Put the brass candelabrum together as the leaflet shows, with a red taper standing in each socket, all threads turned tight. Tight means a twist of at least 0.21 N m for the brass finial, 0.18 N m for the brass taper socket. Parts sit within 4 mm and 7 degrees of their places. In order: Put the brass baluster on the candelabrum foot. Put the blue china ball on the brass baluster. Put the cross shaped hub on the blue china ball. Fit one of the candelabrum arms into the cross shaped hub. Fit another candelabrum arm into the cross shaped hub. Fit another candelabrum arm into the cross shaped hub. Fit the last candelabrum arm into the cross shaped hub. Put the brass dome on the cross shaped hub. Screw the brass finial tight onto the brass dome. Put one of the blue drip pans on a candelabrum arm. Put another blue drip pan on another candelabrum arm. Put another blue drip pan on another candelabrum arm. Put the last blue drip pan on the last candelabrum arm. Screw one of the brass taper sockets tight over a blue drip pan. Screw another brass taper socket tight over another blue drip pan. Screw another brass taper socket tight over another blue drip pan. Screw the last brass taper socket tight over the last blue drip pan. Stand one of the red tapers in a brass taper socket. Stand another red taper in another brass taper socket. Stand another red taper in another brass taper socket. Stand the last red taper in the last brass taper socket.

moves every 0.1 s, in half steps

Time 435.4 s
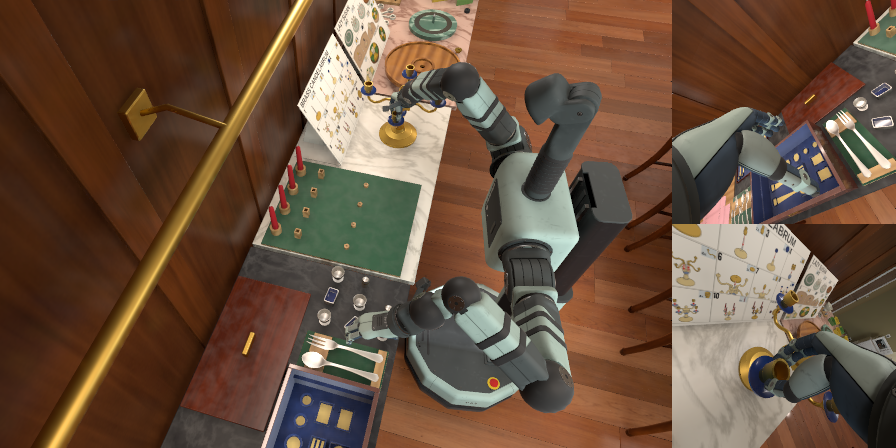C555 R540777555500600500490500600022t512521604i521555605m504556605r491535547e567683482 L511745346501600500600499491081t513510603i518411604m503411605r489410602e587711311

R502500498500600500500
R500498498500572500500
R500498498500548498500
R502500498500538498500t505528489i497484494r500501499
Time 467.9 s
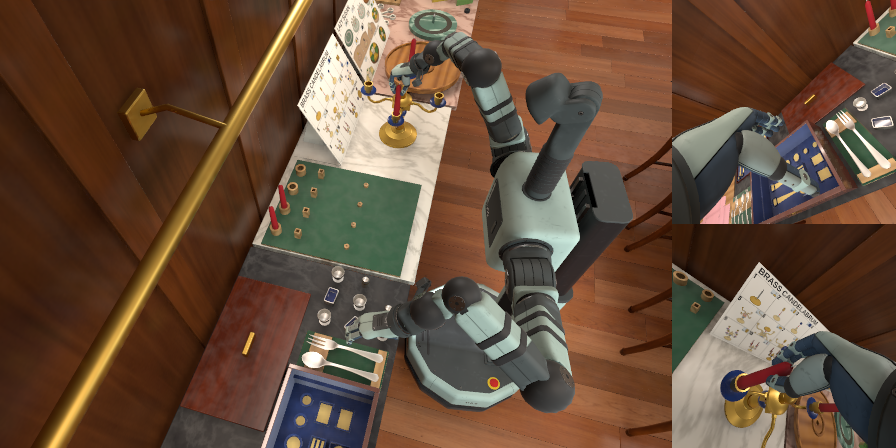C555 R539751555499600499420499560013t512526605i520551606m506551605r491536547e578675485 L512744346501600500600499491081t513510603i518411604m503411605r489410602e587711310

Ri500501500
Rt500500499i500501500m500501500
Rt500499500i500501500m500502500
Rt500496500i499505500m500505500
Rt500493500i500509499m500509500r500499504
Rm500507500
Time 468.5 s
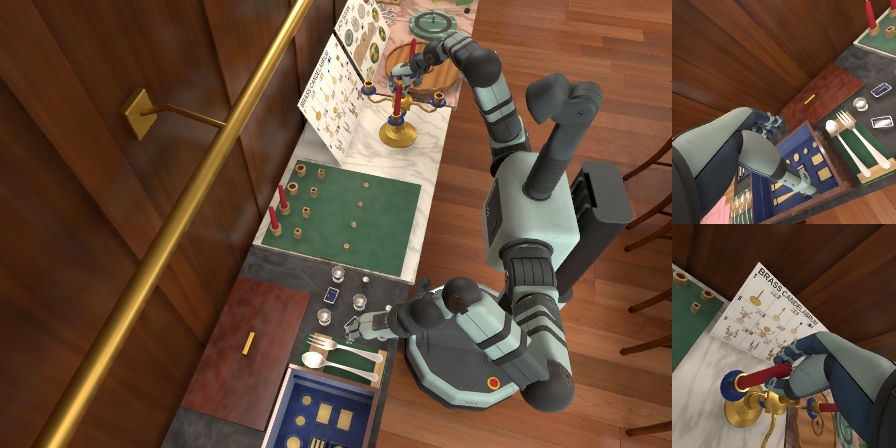C555 R539751555499600499420499560023t512522605i519557606m506557605r491536548e578675485 L512744346501600500600499491081t513510603i518411604m503411605r489410602e587711310

Rm500503500r500499504
R502496500i500501500r500499504
R502488500r500499504
R504476502
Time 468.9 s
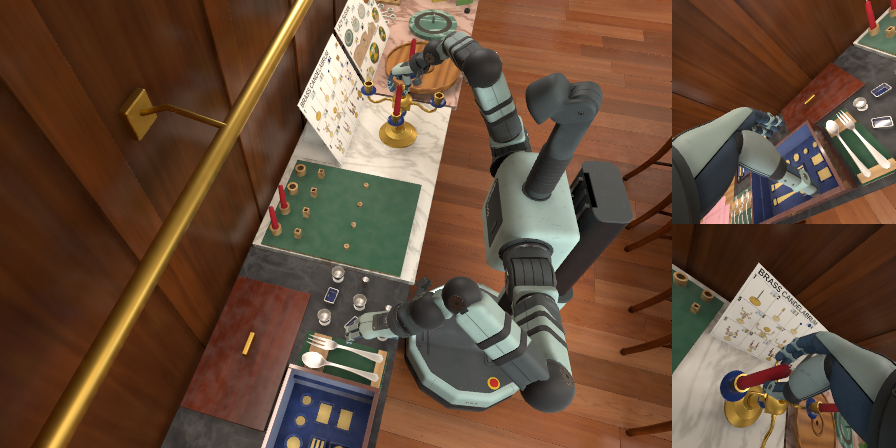C555 R539750555499600499420499560030t512518604i520561605m506560605r491534553e578675484 L512744346501600500600499491081t513510603i518411604m503411605r489410602e587711310

R504460502m499500500r500500502
R502448502
R498450506
R492460512
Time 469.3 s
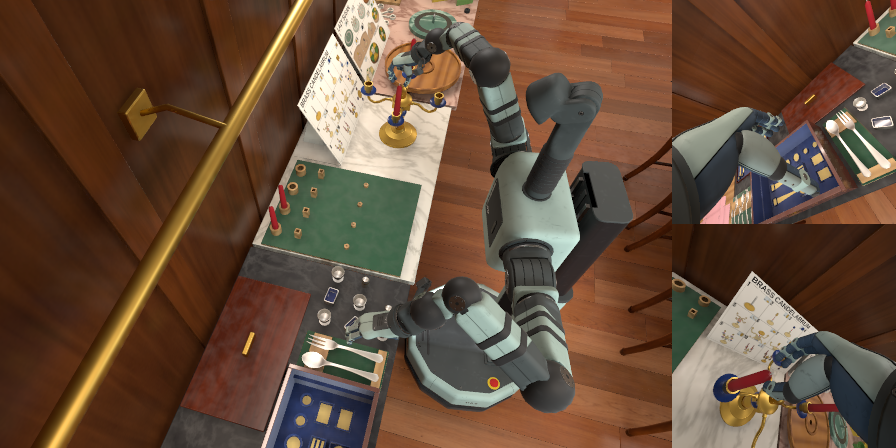C555 R539741555499600499420499560030t512518604i520561605m505560605r491534555e582673483 L512744346501600500600499491081t513510603i518411604m503411605r489410602e587711310

R476482526
R462500540
R464510540
R476510528
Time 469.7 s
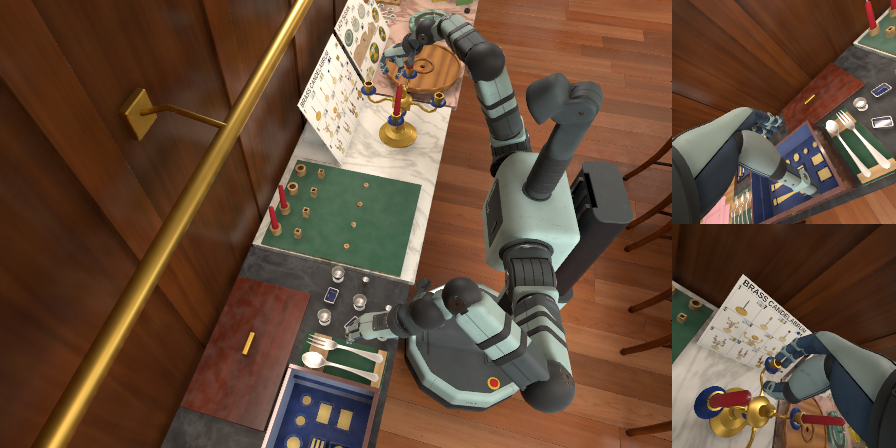C555 R532739562499600499420500560030t512518604i520561605m505560605r491534555e580674490 L512744346501600500600499491081t513510603i518411604m503411605r489410602e587711311

R490506514
R500500502
hold
hold
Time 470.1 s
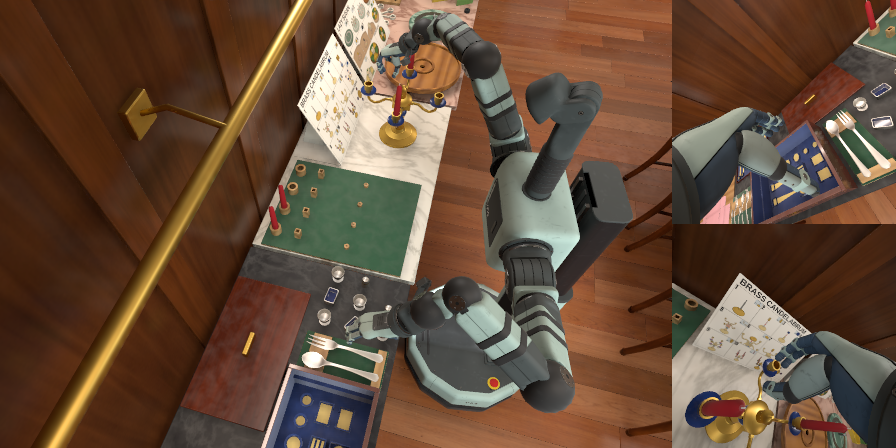C555 R530740564499600499420500560030t512518604i520561605m505560605r491534555e579675491 L512744346501600500600499491081t513510603i518411604m503411605r489410602e587711310

B500501501
B501509511
B503523526
B505534539
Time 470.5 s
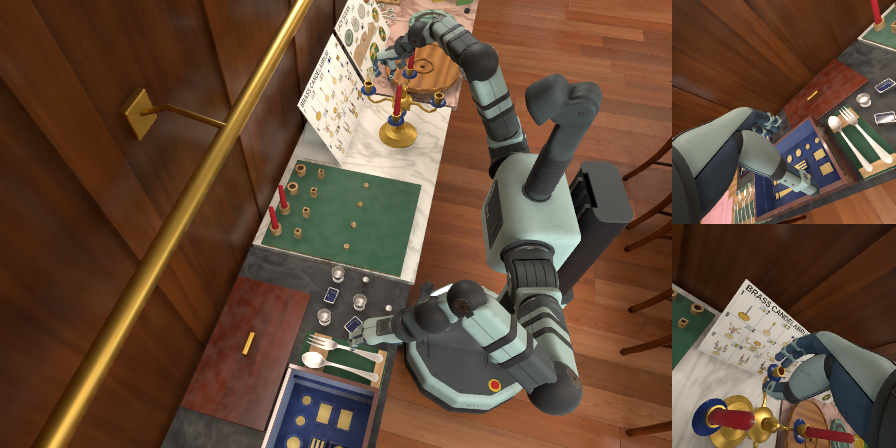C555 R525741558499600498418500557030t512518604i520561605m505560605r491534555e576675485 L514743340501600499600499495081t513510603i518411604m503411605r489410602e590711305

B505536542
B504529534
B502515516
hold
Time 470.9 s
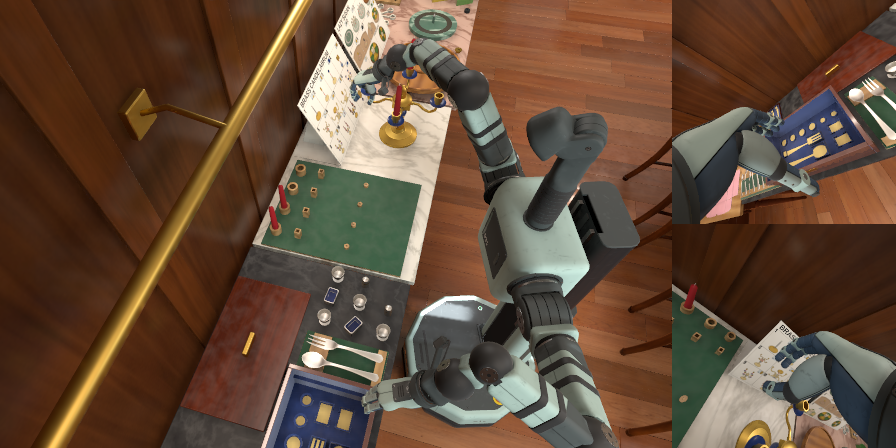C555 R509738530499600500413499549030t512518604i520561605m505560605r491534555e568675468 L520746312501600501600499504081t513510603i518411604m503411605r489410602e600711290

hold
hold
hold
hold
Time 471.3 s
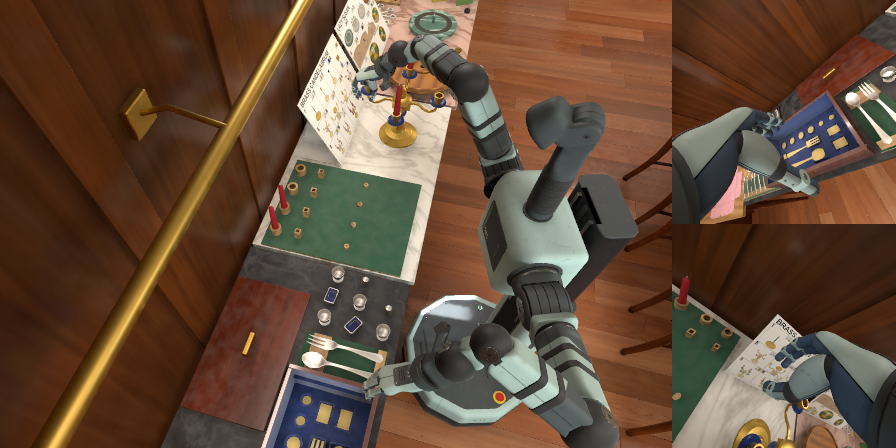C555 R511741536499600498413500549030t512518604i520561605m505560605r491534555e568675469 L520744318501600499600499504081t513510603i518411604m503411605r489410602e599711291

hold
hold
hold
hold
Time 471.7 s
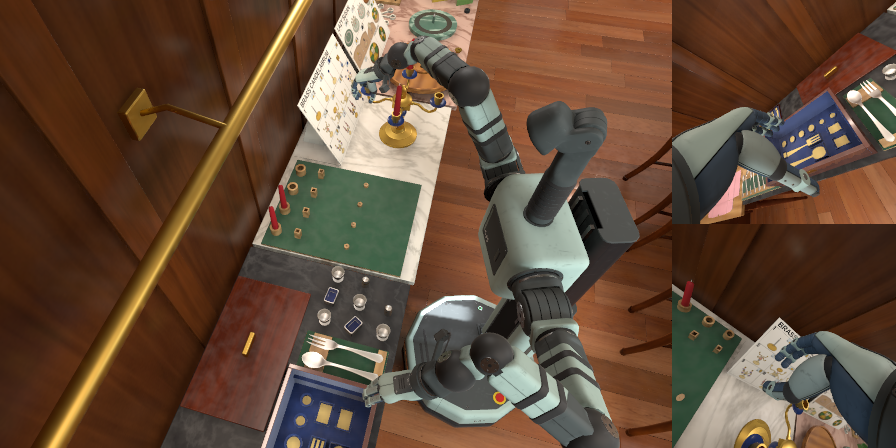C555 R510740534499600499413499549030t512518604i520561605m505560605r491534555e568675469 L520744316501600500600499504081t513510603i518411604m503411605r489410602e599711290

hold
hold
hold
hold
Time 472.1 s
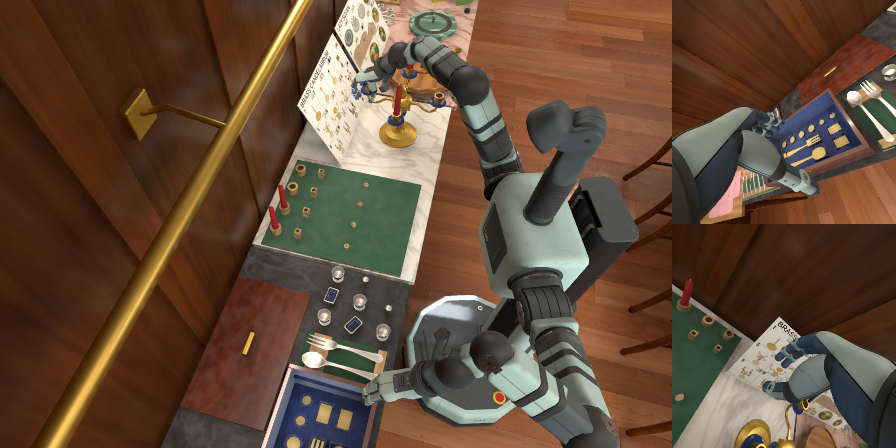C555 R510740534499600499413500549030t512518604i520561605m505560605r491534555e568675469 L520744316501600500600499504081t513510603i518411604m503411605r489410602e599711290

hold
hold
R480514488
R456530472
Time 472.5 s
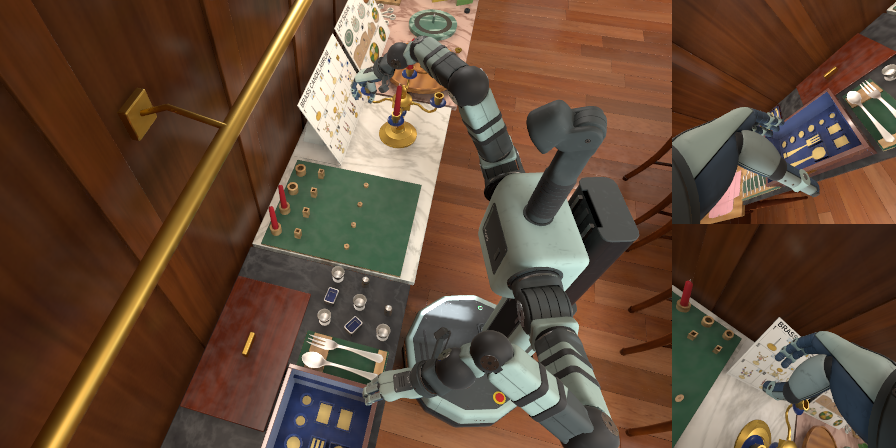C555 R509741533499600499413499549030t512518604i520561605m505560605r491534555e567675468 L520744316501600500600499504081t513510603i518411604m503411605r489410602e599711290

R432546457500498500500
R416556447
R410560443502498500500
R410560443
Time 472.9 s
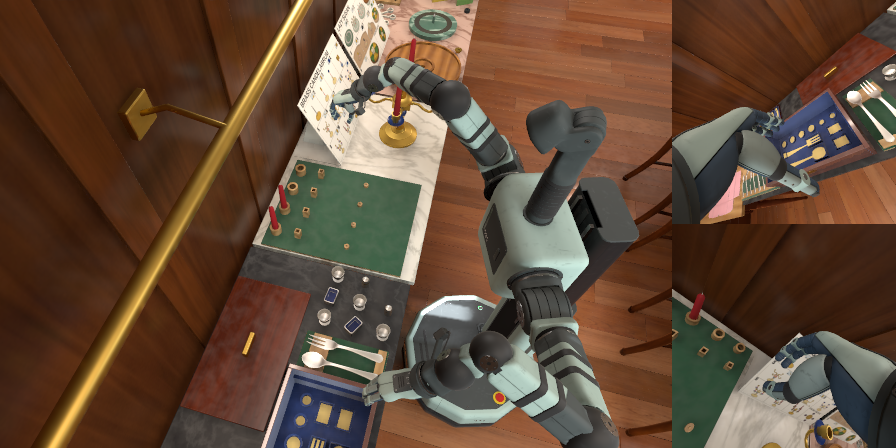C555 R491753522500600499412500548030t512518604i520561605m505560605r491534555e557682463 L520745316501600500600499504081t513510603i518411604m503411605r489410602e599711290

R410562445500498500500
R410562445
R410562443500498500500
R410564443
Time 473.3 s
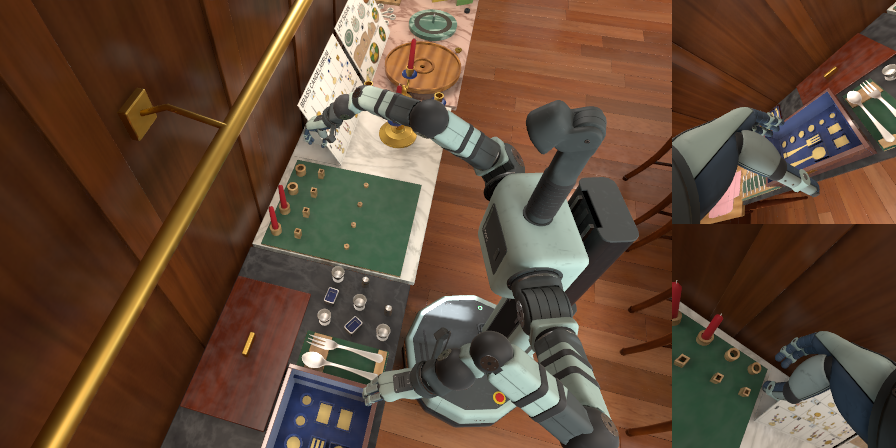C555 R471767509501600499412501547030t512518604i520561605m505560605r491534555e546693460 L520744316501600500600499504081t513510603i518411604m503411605r489410602e599711290

R410564445502498502500
R412564447
R416562449500498502500
R426558455
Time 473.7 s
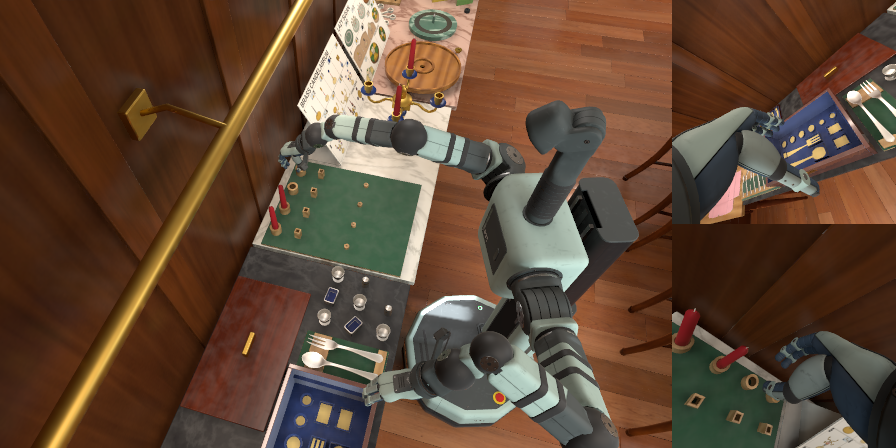C555 R451782496501600499411501545030t512518604i520561605m505560605r491534555e536709461 L520745316501600500600499504081t513510603i518411604m503411605r489410602e599711290

R446546468
R468530480500498502500
R488514490
hold
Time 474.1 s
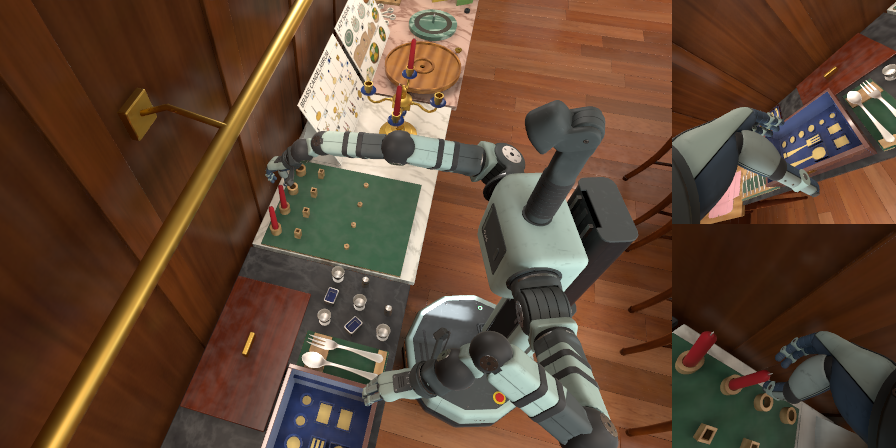C555 R443790490500600499410501544030t512518604i520561605m505560605r491534555e532719463 L520744316501600500600499504081t513510603i518411604m503411605r489410602e599712290

R504498502500500500500
hold
hold
R502526504
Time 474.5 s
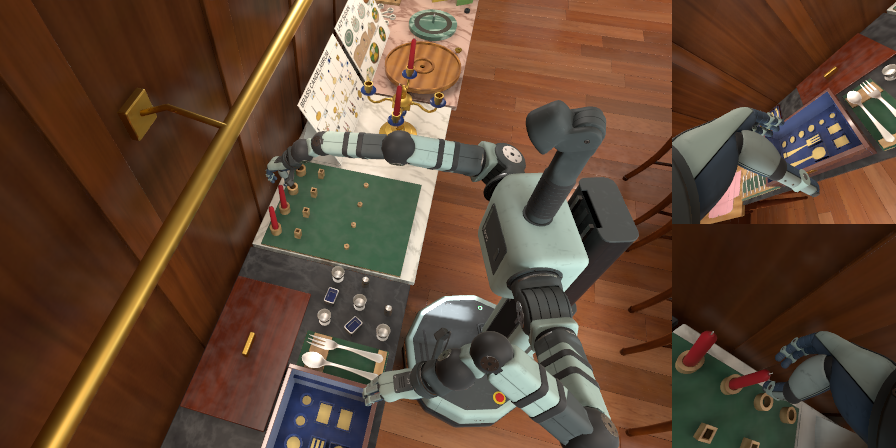C555 R443790490501600499410501544030t512518604i520561605m505560605r491534555e532720463 L520744316501600500600499504081t513510603i518411604m503411605r489410602e599712290

R502550504
R502552504
R502538502
R504520502
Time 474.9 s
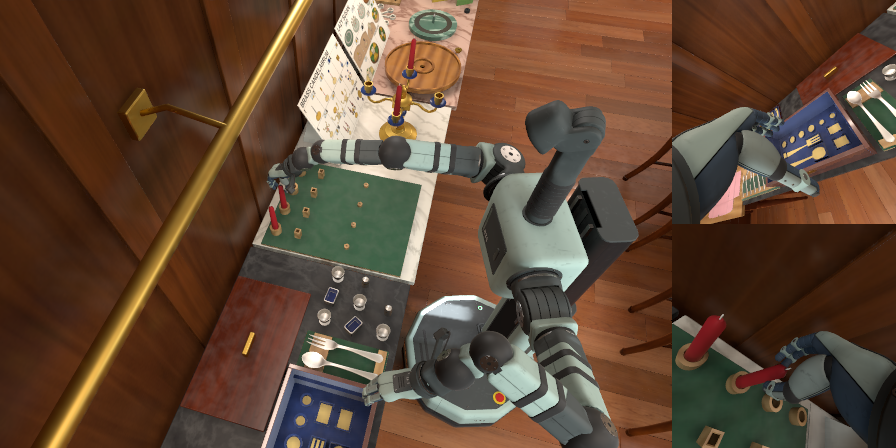C555 R443800491501600499410501544030t512518604i520561605m505560605r491534555e531726464 L520744316501600500600499504081t513510603i518411604m503411605r489410602e599711290

hold
hold
hold
hold
hold
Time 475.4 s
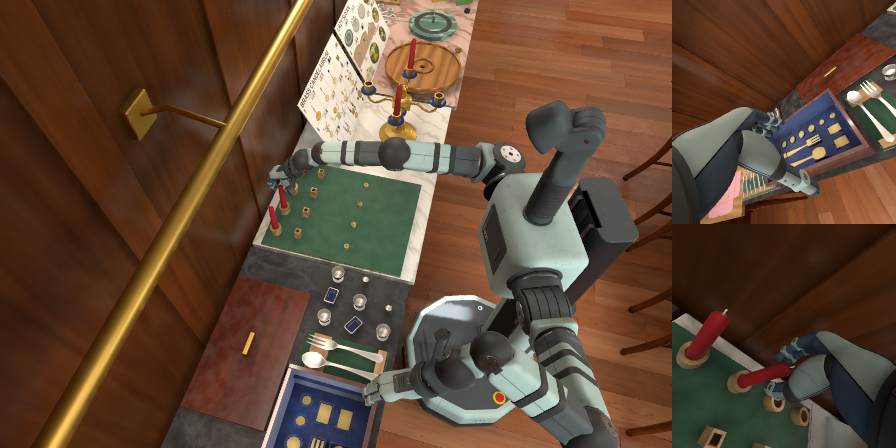C555 R443801491501600499410501544030t512518604i520561605m505560605r491534555e531726464 L520744316501600500600499504081t513510603i518411604m503411605r489410602e599712290

R502500500t501504500i500497500m500497500
R502502500t501505500i500496500m500495500
Rt500505500i500496500
Rt500504500i500496500m500495500
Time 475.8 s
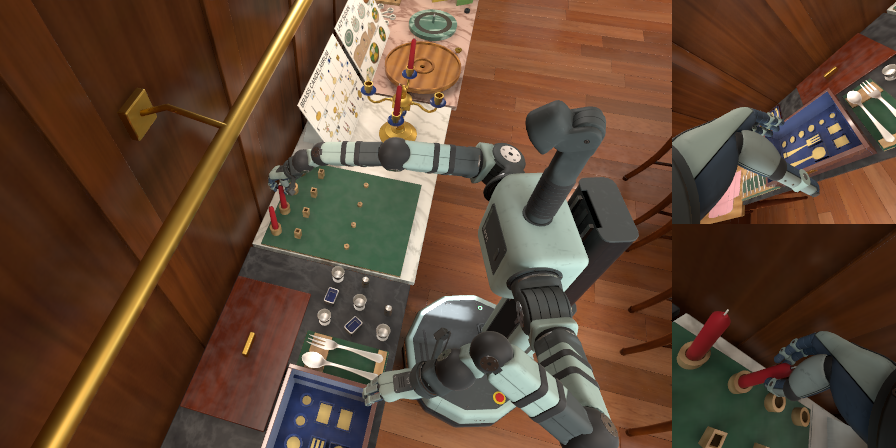C555 R443801490501600499410501544021t513523604i520556605m505556605r491534555e530726464 L520744316501600500600499504081t513510603i518411604m503411605r489410602e599712290

Rt500504500i500496500m500495500
Rt500504500i500496500m500495500
Rt500504500i500496500m500495500
Rt500499500i500496500m500499500
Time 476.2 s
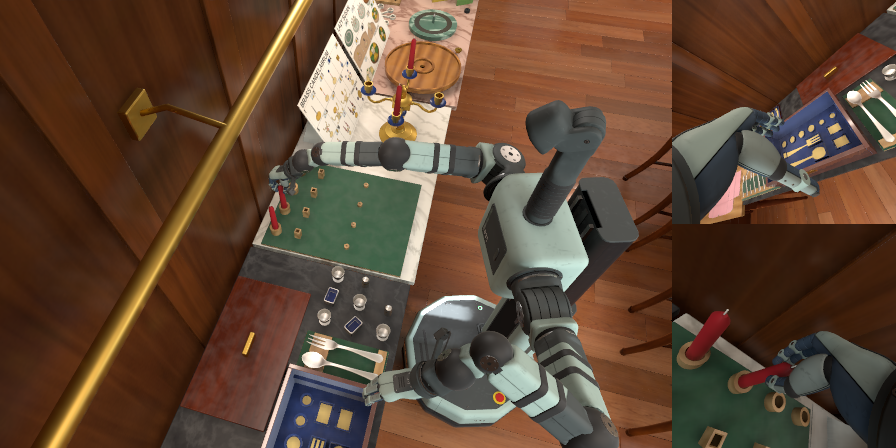C555 R443801491501600499410501544014t513526605i520552605m505551606r491534555e530726464 L520744316501600500600499504081t513510603i518411604m503411605r489410602e599711290

Rt500499500i500495500
Rt500503499i501500500m500498499
Rt501510498i500499499m500496499r500500499
Rt501513497i499498499m500495498r500500497
